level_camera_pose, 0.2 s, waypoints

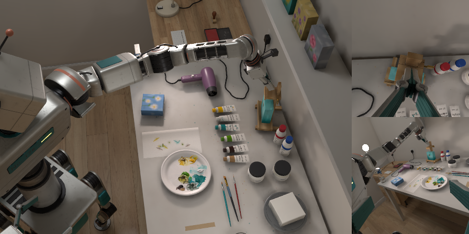R -400 1227 515, 60 21 77, 77 10 -63, 144. L 382 1354 1129, 52 85 -5, -10 1 -100, 0. Camera 1586, -1 81 58, 100 1 0
R400807379560521577577510437144 L595839532552585495490501400000

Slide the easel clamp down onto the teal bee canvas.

L595845533552585495491500400000
